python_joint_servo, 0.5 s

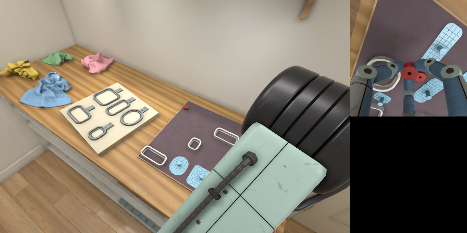R joints 20 40 101 2 35 -111, 481 -176 900, 0 -1 -100, 0 100 -1, 21, tips 0 -17 146, 17 9 145, -16 10 146. Torso joints 318. Base. Camera 81 -34 1551, 60 34 -72, 53 -84 4
arm.servo_j([0.343, 0.691, 1.758, 0.036, 0.616, -1.941])
arm.gripper.move(0.021)
arm.move_thumb(0.000, -0.017, 0.146)
arm.move_index(0.017, 0.009, 0.145)
arm.move_middle(-0.016, 0.010, 0.146)
torso.move(0.318)
base.move(0.000, 0.000, 0.000)

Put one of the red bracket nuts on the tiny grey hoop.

arm.servo_j([0.078, 0.562, 1.896, 0.004, 0.613, -2.059])
arm.gripper.move(0.006)
arm.move_thumb(0.000, -0.005, 0.140)
arm.move_index(0.002, 0.002, 0.137)
arm.move_middle(0.000, 0.000, 0.137)
